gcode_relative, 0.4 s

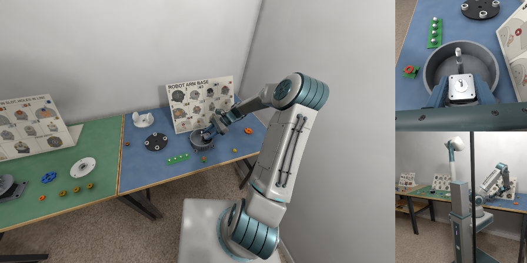R 506 117 55, -25 72 -64, 94 34 1, 42. Base. Head 2 48. Camera 2 153 643, 67 2 -74, 4 -100 0

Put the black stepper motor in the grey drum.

G91 G1 X0.1 Y0.3 Z-4.8 A-0.6 B-0.3 C-0.3 S56.5
